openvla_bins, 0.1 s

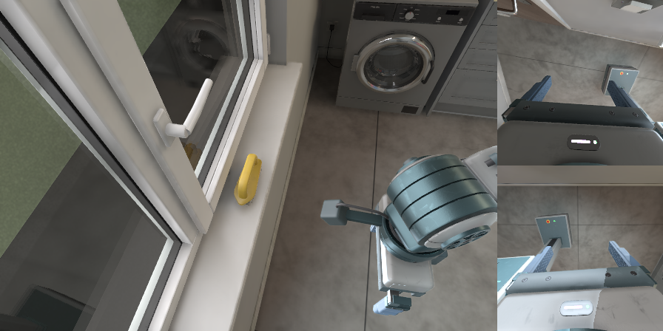R 196 149 457, 10 55 83, 18 -83 53, 110. L -233 1051 -94, 10 55 83, 18 -83 53, 110. Camera 1788, -10 -55 -83

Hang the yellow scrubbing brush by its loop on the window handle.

128 129 130 128 128 128 255 128 129 130 128 128 128 255
